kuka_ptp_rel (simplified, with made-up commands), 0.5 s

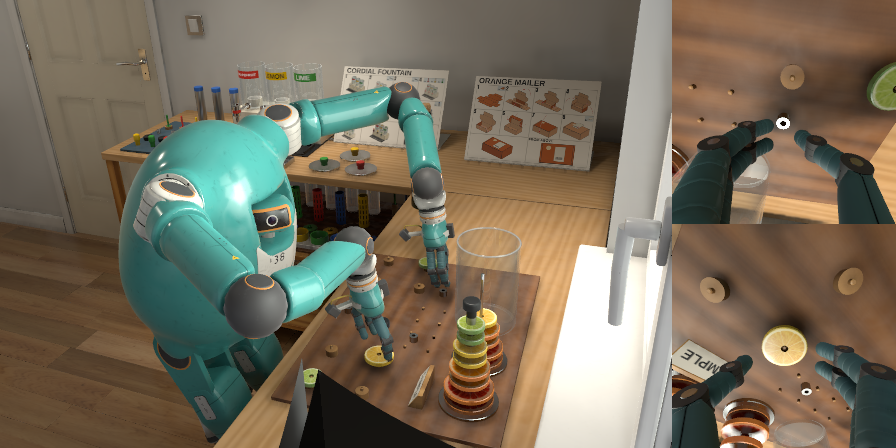R joints 82 56 -76 125 -109 75 134, 386 -100 65, 13 12 -98, -69 72 0, 69, tips 0 -44 146, 12 42 147, -12 42 147. L joints 92 66 -92 115 77 -63 -14, 454 192 58, 17 -4 -98, -6 100 -5, 22, tips 0 20 146, 12 -19 147, -12 -19 147. Torso joints 467. Base. Camera 743 -1146 880, -34 83 -44, 93 35 -6

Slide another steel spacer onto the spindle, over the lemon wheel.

R: GRIP(69.5)
L: PTP_REL {A1 -1.47, A2 -1.24, A3 -0.49, A4 -0.86, A5 -1.85, A6 0.93, A7 0.75}
